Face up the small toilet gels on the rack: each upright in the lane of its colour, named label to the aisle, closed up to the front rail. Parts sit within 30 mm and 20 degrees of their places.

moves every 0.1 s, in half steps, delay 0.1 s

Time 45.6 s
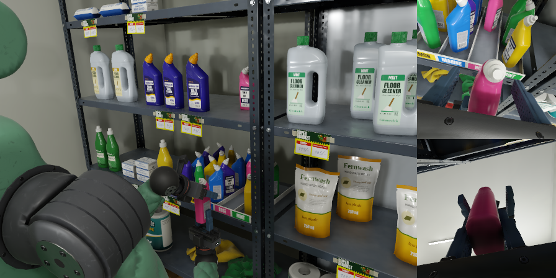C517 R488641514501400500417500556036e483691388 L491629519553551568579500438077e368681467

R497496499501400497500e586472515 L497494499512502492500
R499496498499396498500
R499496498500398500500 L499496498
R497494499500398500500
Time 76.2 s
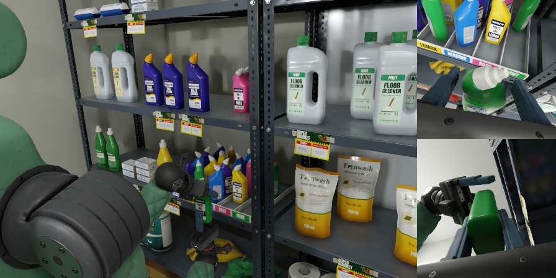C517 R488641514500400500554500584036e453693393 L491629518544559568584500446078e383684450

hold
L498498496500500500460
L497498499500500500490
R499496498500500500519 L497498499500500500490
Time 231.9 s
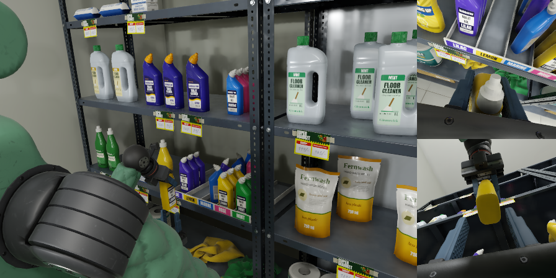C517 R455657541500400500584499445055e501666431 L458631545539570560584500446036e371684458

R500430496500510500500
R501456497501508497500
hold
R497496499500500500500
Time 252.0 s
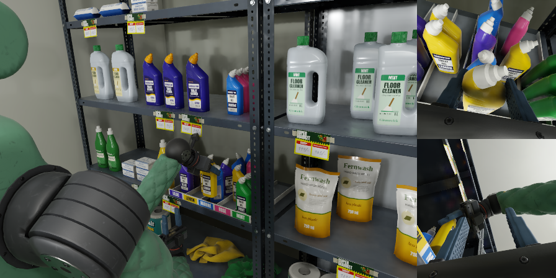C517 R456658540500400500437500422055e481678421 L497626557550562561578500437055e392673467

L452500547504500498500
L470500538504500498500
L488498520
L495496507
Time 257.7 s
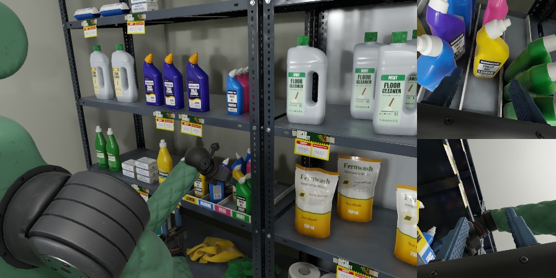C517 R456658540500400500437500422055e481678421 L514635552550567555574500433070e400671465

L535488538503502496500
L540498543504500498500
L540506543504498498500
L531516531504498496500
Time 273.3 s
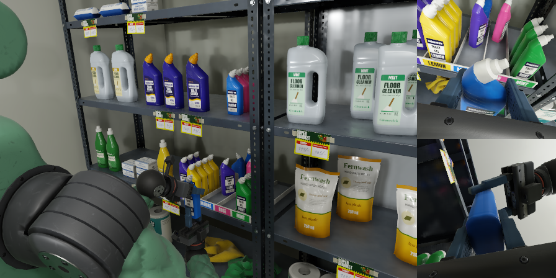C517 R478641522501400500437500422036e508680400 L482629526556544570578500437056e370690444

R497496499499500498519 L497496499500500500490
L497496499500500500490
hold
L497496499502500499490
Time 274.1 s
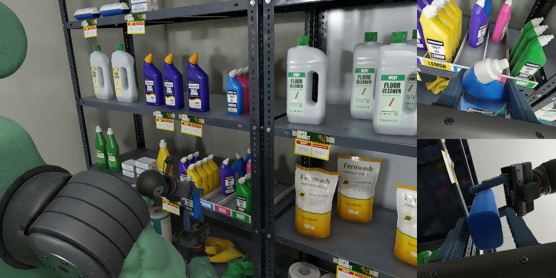C517 R478645522500400500437500422055e507680400 L482629526556544570578500437055e370690444

R497574499
R497546499
hold
hold
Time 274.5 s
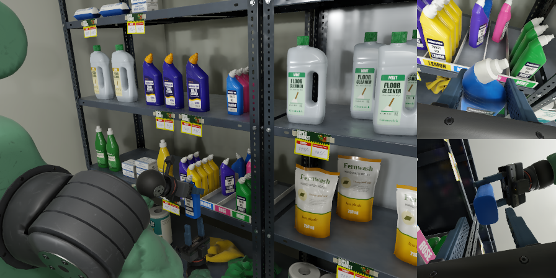C517 R478658522500400501437500422055e503681401 L482629526556544570578500437055e370690444

hold
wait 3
L496496500
hold
L497496499
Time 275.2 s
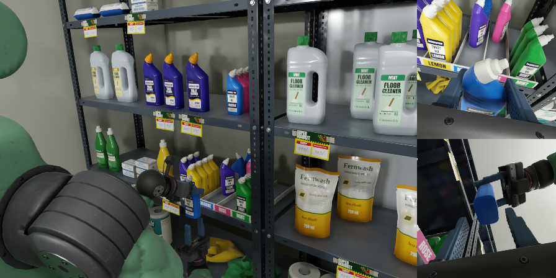C517 R478658522500400500437500422055e503681402 L482629526556544570578500437055e370690444

hold
hold
L502478499
L505458497
L510436497
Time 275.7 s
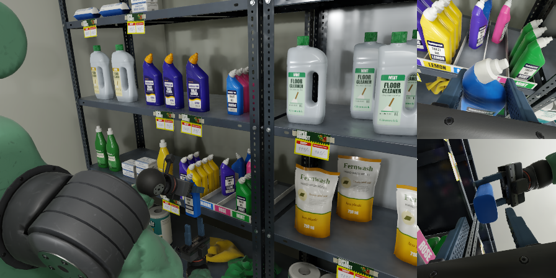C517 R478658522500400500437500422055e503681402 L483626526556544570578500437055e371689445

L514418497
L517400498
L519392497e572454558
L519386497e576446562
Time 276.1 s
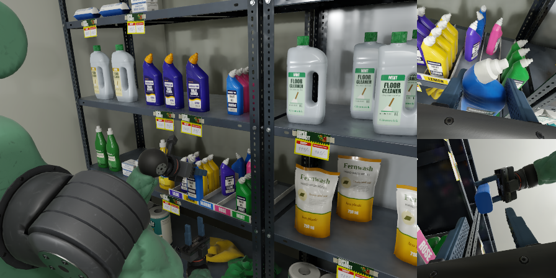C517 R478658522500400500437500422055e503681402 L486609526556544570578500437055e382684452

L520386499
L521386501
L521388503
L522388504e571424560
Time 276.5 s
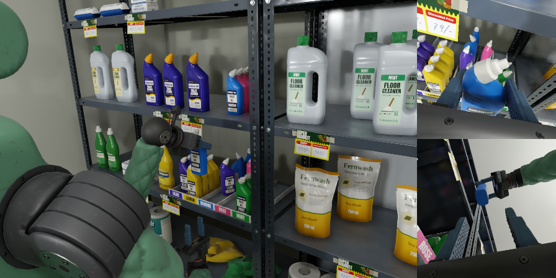C517 R478658522500400500437500422055e503681401 L491586526556544570578500437055e400671464

L524388508500500500500e545412589
L527388513e542404591
L530390519498500501500e548404572
L535400520e532402576
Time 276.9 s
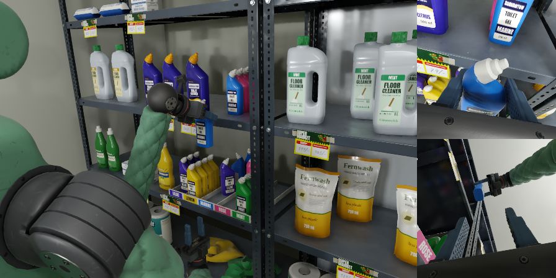C517 R478658522500400500437500422055e503681401 L497563529556545570578500438055e412653481

R498496496 L538402526e524402573
L537424533e515420557
L542440539e501426555
L545464544e493446544
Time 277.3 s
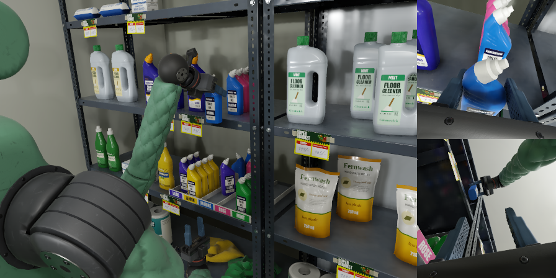C517 R478658522500400500437500422055e503681401 L507545535556546570578500438055e419633494

L540486545504502498500e497474520
L537502537e498494505
L525510528
L512510514501500497500
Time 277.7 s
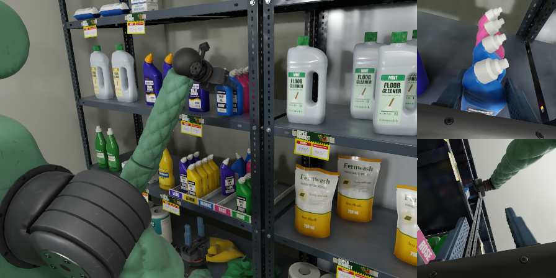C517 R478658522500400500437500422055e503681401 L516543544556544570578500437055e419625500

L502508504501500497515
hold
hold
hold
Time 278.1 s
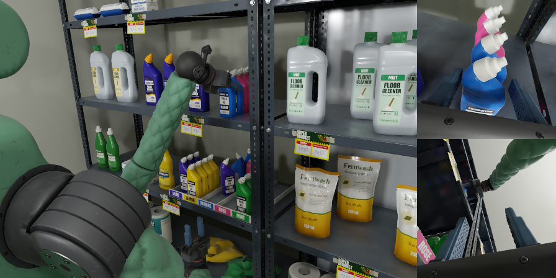C517 R478658522500400500437500422055e503681401 L517545546557543570578500437070e418626500

hold
hold
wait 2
R483496511 L484508486499500503500
R467496523 L471520470497500504500
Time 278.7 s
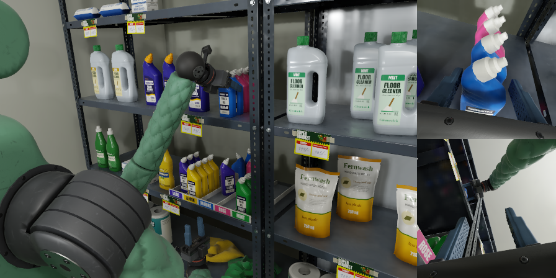C517 R478658522500400500437500422055e503681401 L517545546557543570578500437070e418626500

R449496537 L461536459496500502500
R437496548 L457548455495502503494
R429496554 L452566459494502505500
R434496551e448480574 L452576471494500505500
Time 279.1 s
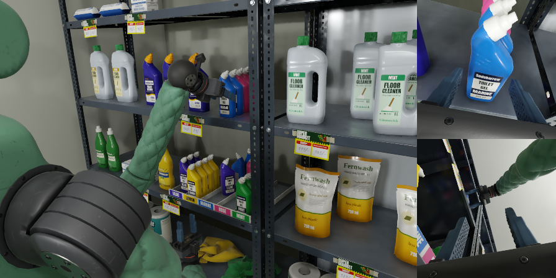C517 R469658529500400500437500422055e495680410 L510553538556547568577500437065e415634497

R447496542e456482563 L454588481494500505500
R462496531e464484549 L455598491494498505500
R478498514500500500500e477490530 L462600504494498505500
L467602515494500505500
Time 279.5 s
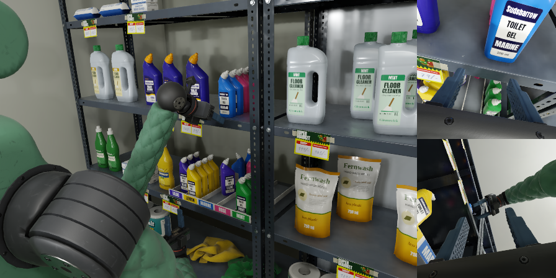C517 R458658539500400500437500422055e486677420 L500572534554552566577500437064e404649491

L475606526492500506500
L485600537494500505500
L495600547494500505500
L502594553494500505500e458526492
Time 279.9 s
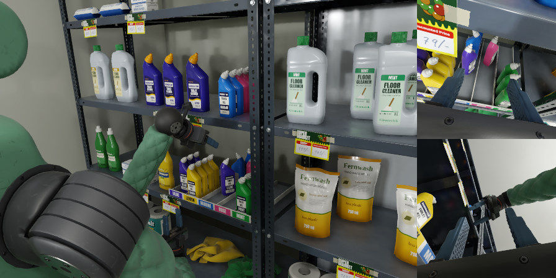C517 R457658539500400500437500422055e486677421 L495595539552557564578500437064e391661485

L508590556494502505500
L512588559494502505500
L516584562495502503500
L518582563495500503500
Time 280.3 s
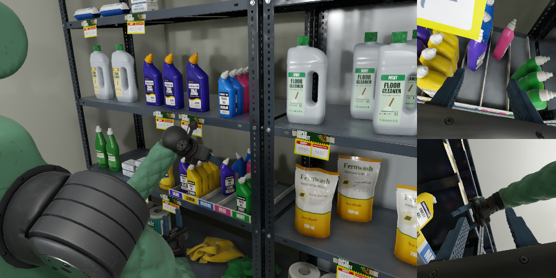C517 R457658539500400500437500422055e486677421 L497615552550562561577500436064e384666484

R499496498 L519576560496500504500
L519568555496502504500
L515550542497502504500
L510534529496500502500
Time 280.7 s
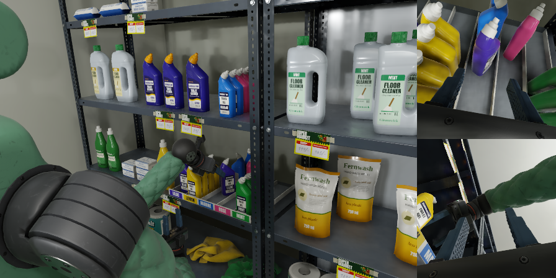C517 R457658539500400500437500422055e486677421 L501632565548566558577500436064e383666484

L506516512498500501500
hold
hold
hold
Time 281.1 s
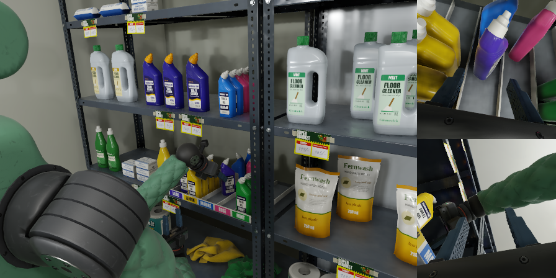C517 R457658539500400500437500422055e486677421 L503638569548567557576500435064e383666484

hold
hold
hold
L501496497
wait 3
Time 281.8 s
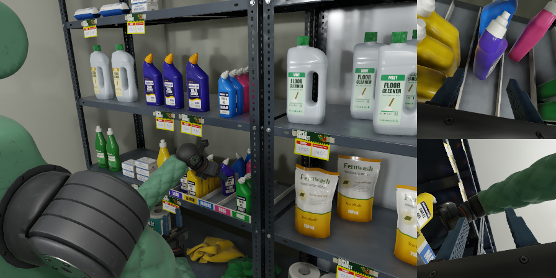C517 R457658539500400500437500422055e486677421 L503637569548567557576500435064e383665484

L513496516504500498500
L526496534506502495500
L540498547508504494500
L546502551508504494500
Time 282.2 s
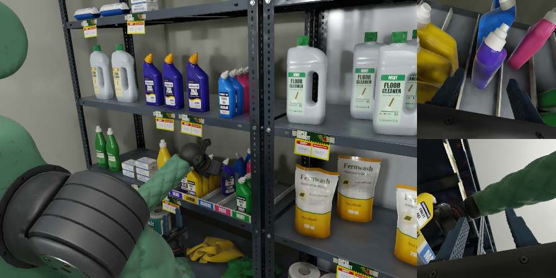C517 R457658539500400500437500422055e486677421 L506637573549565558576500435064e385664486

L546502546507502492500
L536502536507502492500
L519502520
L505498506
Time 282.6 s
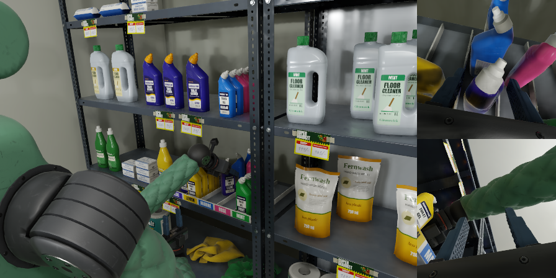C517 R457658539500400500437500422055e486677421 L515639583554560560575500433064e390660488

hold
L499496498500500500460
L499496498500500500460
L499496498500500500460
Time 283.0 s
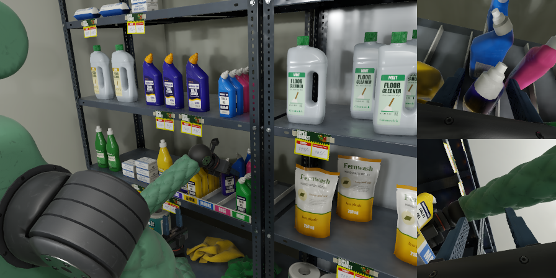C517 R457658539500400500437500422055e486677421 L516639584554559560574500433052e390659489

L499496498500500500490
L499496498500500500490
L499494498500500500490
L499492498502500499490
hold
L498492496500500500500
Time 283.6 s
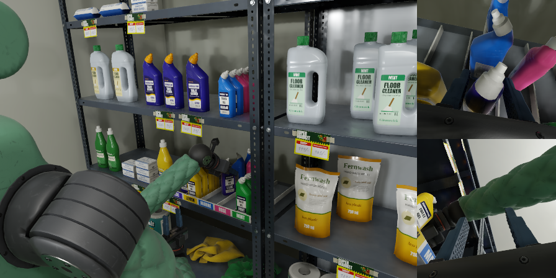C517 R457658539500400500437500422055e486677421 L516638584554559560574500433048e390659489

hold
hold
L497496499
hold
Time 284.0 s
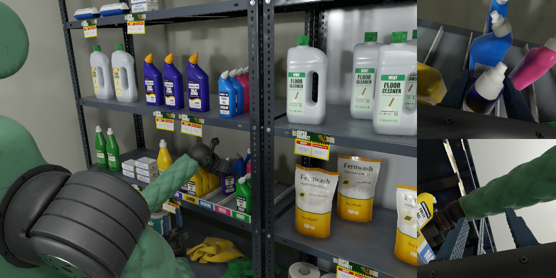C517 R457658539500400500437500422055e486677421 L516638584554559560574500433048e390659489

hold
hold
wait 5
R499496498500480500500 L489488488
R499496498500458500500 L477480473
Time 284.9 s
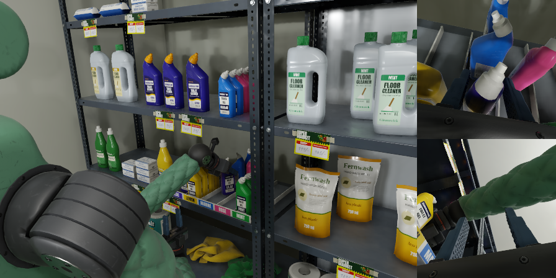C517 R457658539500400500438500421055e486677421 L516638584554559560574500433048e390659489

R499496498502434499500 L464474460e476514497
R499496498502416499500 L451472448e465520493
R501498497500408500500 L439470441
R499498498500408500500 L431470434
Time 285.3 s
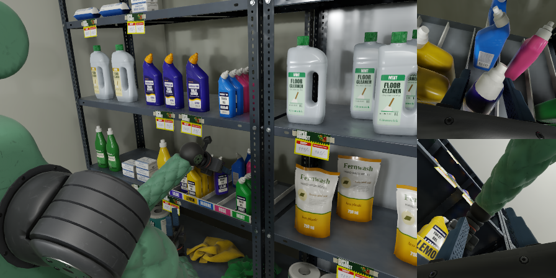C517 R457658539500400500485500401055e491675423 L507633575554559560574500433048e385663487

R499496498500422500500 L420476431
R500496500500444500500 L414482432
R499496498500472500500 L408488434
R499496498500490500500 L408492437
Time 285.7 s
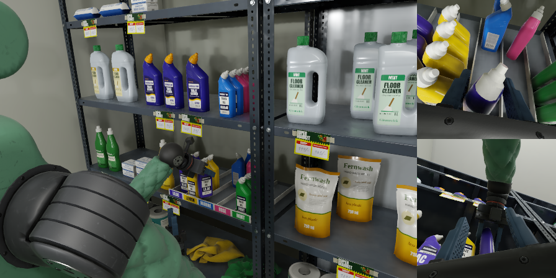C517 R457658539500400500532500405055e496671426 L493629563554559560574500433048e373671482

L408496441
R499498498 L413500448
L420502453
L428504460
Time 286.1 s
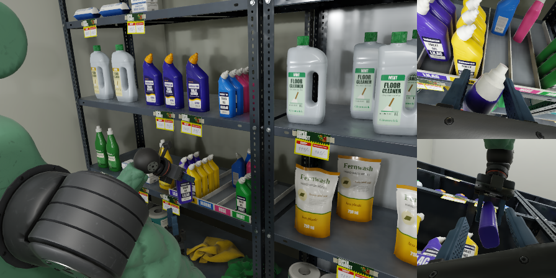C517 R457658539500400500537500407055e496671426 L471629549554559560574500433048e358678475

L447502471
L462502479
L480500488
hold
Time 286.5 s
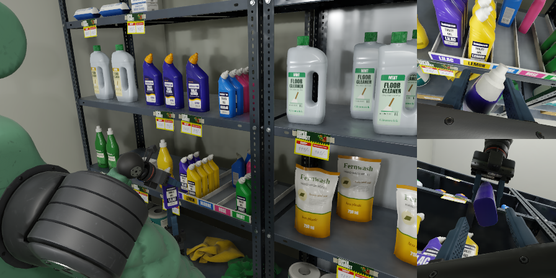C517 R456658540500400500536500407055e496671426 L461630544554559560574500433048e347681470

L501496497
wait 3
R503496496
hold
R503496496
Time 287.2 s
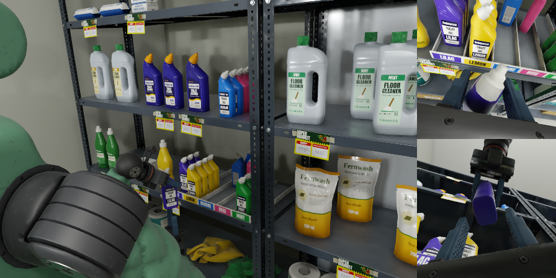C517 R457658539500400500536500407055e496671426 L460630544554559560574500433048e347681470

hold
hold
hold
R501458502e512488510
R502422504502500499500e525484510
